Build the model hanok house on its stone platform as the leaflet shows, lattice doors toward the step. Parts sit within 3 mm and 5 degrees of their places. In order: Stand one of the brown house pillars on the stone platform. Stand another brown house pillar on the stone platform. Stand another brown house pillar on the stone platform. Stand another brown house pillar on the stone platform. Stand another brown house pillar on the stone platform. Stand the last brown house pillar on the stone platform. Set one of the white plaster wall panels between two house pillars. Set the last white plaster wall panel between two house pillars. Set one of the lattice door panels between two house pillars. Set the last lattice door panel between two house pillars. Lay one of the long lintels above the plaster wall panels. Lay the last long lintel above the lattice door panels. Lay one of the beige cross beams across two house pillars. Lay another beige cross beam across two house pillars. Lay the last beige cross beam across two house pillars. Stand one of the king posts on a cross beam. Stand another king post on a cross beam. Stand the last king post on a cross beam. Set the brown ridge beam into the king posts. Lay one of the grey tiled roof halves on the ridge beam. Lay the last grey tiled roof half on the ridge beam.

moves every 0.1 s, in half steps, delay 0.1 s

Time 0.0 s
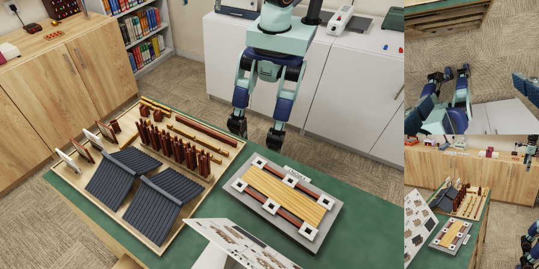C546 R494588513499600500414500550138e577493531

hold
B504500499
B514501496
B528501492
B541501489
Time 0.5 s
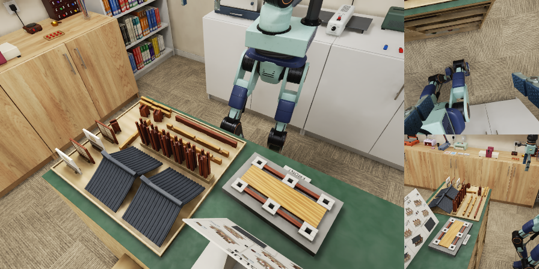C546 R493588511499600500414500551138e576493528

B551502486
B558502484
B561502483
B562502483
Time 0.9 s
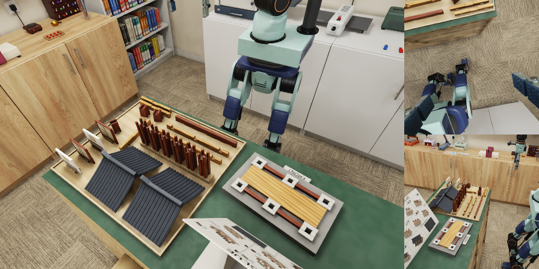C546 R481588494499600500416500555138e566493510

B558502484
B551501486
B542501488
B530501492
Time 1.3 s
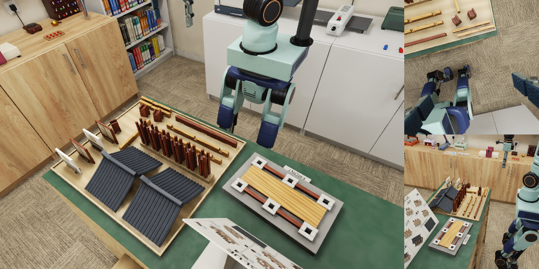C546 R467588477499600500419500559138e552493489

B517501496
hold
hold
hold
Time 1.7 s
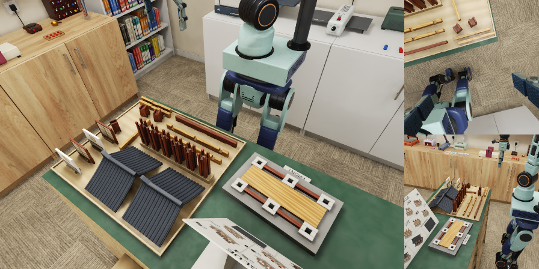C546 R464588473500600500420500559138e547493481

hold
hold
hold
hold
R500498497500502500460
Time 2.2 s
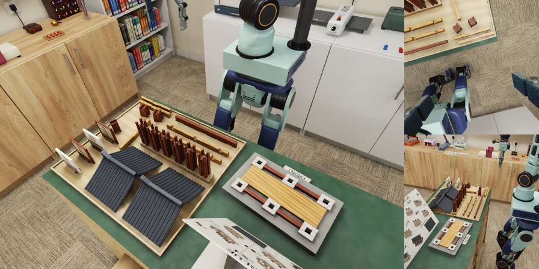C546 R464588473499600500420500559138e548493482

R500498497500502500460
R500498500500500500460
R500500500500500500460
R500500500500500500460
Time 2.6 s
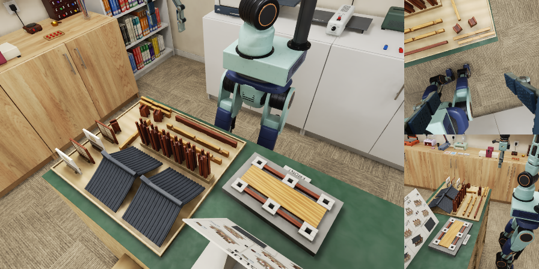C546 R464588473499600500420499560112e548493482

R500500500500500500460
R500500500500500500460
hold
hold
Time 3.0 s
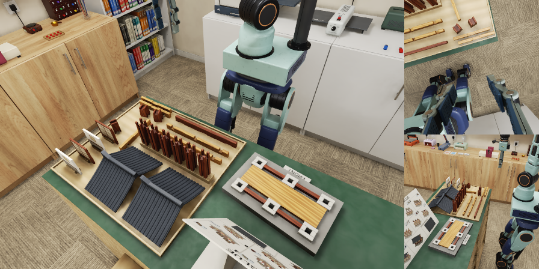C546 R464588473499600500420499560054e548493481

hold
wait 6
R495502486500508500500
R488504471500516500500
R487508452500524500500
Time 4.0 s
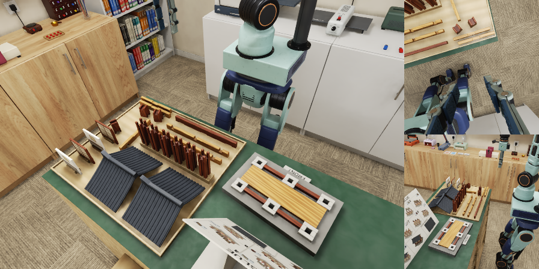C546 R464588472499600500422500562051e547493481

R489512438500532500500
R495516424500536500500
R501518414500536500500
R509520408500536500500
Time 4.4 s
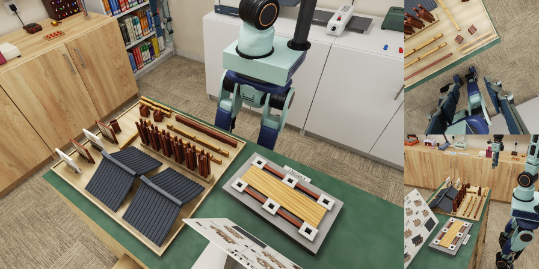C546 R461591459500600500437499578051e542493478

R514520405498536501500
R520522400498536501500
R523524400500534500500
R526524401499534498500
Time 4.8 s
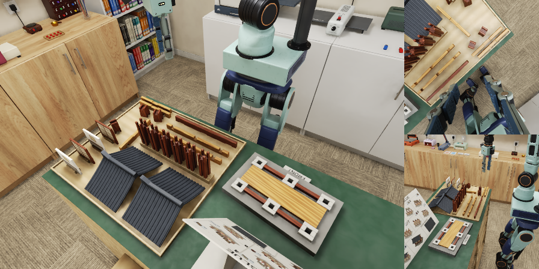C546 R464595438499600501461499592051e538493473

R528526401497534500500
R532526403498532501500
R535526404498532501500
R534528405497532500500
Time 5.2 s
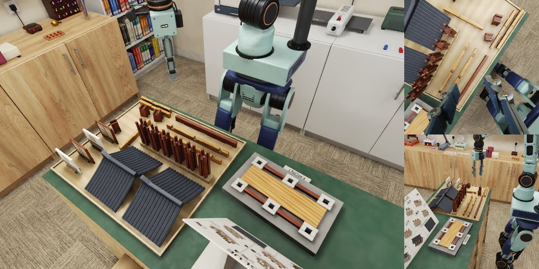C546 R470601416500600501485499599051e532494466

R535530406497532500500
R538532407498534501500
R539534406498534501500
R537536410499534498500
